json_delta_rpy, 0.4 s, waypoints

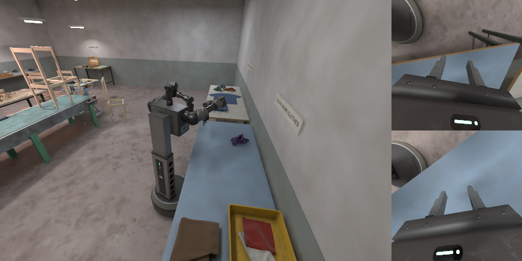R 536 -143 209, 16 15 -98, 98 7 17, 49. L 535 59 208, 17 1 -98, 98 7 17, 49. Base. Camera -1103 -1009 1180, 74 45 -50, 53 -85 2

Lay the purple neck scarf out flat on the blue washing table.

{"right": {"position": {"x": -0.4, "y": -0.5, "z": -0.4}}, "left": {"position": {"x": 0.6, "y": -0.9, "z": -0.2}}, "base": {"forward": 32.7, "left": -3.8, "turn_left": -14.1}}
